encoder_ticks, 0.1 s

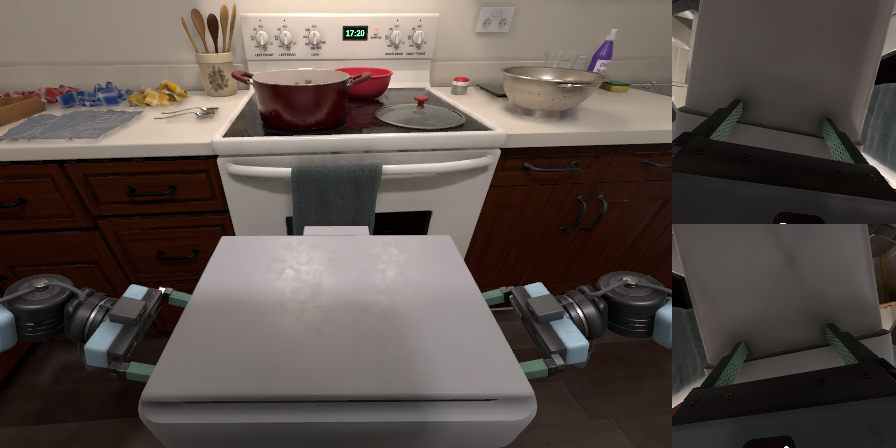R joints 109 64 -94 92 -22 57 -99, 517 -226 763, -1 93 -36, -100 -1 0, 110. L joints 110 65 -95 94 -22 55 -99, 515 223 762, 1 -93 -37, 100 1 0, 110. Torso joints 258. Base. Head 0 35. Camera 246 0 1174, 81 0 -58, 0 -100 0
3290,2778,980,3099,1795,2693,925,110,3295,2784,970,3118,1794,2669,927,110,258,0,0,2048,2048,2452

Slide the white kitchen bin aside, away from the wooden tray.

3287,2770,980,3113,1797,2673,929,110,3293,2771,969,3136,1795,2643,933,110,258,0,-6,2048,2048,2451
